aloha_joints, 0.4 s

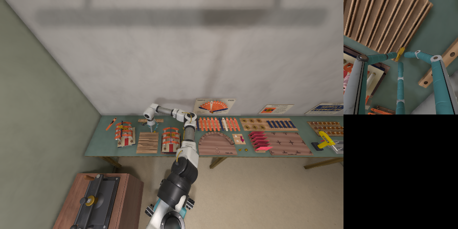R joints 46 71 -53 82 -103 82 -114, 490 -485 83, 0 0 -100, 51 -86 0, 22, tips 0 -17 200, 15 8 199, -15 8 200. Torso joints 435. Base. Head -59 53. Camera 19 -76 1152, 31 -51 -80, -86 -51 0
[0.794, 1.236, -0.919, 1.427, -1.796, 1.434, -1.981, 0.12, 0.000, -0.017, 0.200, 0.015, 0.008, 0.199, -0.015, 0.008, 0.200, 0.435, 0.000, 0.000, 0.000, -1.035, 0.926]

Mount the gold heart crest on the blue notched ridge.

[0.762, 1.213, -0.933, 1.393, -1.810, 1.383, -1.992, 0.07, 0.000, -0.012, 0.200, 0.011, 0.006, 0.199, -0.010, 0.005, 0.200, 0.435, 0.000, 0.000, 0.000, -1.033, 0.925]
